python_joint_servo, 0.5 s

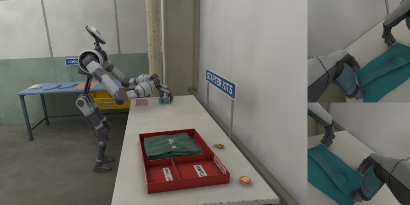R joints 56 22 -42 89 20 -72 34, 808 -78 832, 1 0 -100, 99 12 1, 71, tips 21 13 153, 30 105 155, 6 103 155. L joints 54 26 -38 92 22 -72 31, 803 130 838, 1 0 -100, -100 9 -2, 72, tips 21 -13 153, 30 -107 155, 6 -104 155. Torso joints 509. Base. Camera 641 -2422 1539, 1 96 -29, 100 -2 -4
right.servo_j([0.984, 0.391, -0.739, 1.557, 0.357, -1.256, 0.588])
right.gripper.move(0.071)
right.move_thumb(0.021, 0.013, 0.153)
right.move_index(0.030, 0.105, 0.155)
right.move_middle(0.006, 0.103, 0.155)
left.servo_j([0.936, 0.447, -0.661, 1.604, 0.377, -1.255, 0.545])
left.gripper.move(0.072)
left.move_thumb(0.021, -0.013, 0.153)
left.move_index(0.030, -0.107, 0.155)
left.move_middle(0.006, -0.104, 0.155)
torso.move(0.509)
base.move(0.000, 0.000, 0.000)

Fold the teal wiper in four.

right.servo_j([0.996, 0.393, -0.737, 1.557, 0.375, -1.259, 0.567])
right.gripper.move(0.038)
right.move_thumb(0.021, 0.030, 0.153)
right.move_index(0.030, 0.090, 0.155)
right.move_middle(0.006, 0.088, 0.155)
left.servo_j([0.961, 0.434, -0.665, 1.572, 0.400, -1.252, 0.515])
left.gripper.move(0.036)
left.move_thumb(0.021, -0.030, 0.153)
left.move_index(0.030, -0.086, 0.155)
left.move_middle(0.006, -0.083, 0.155)
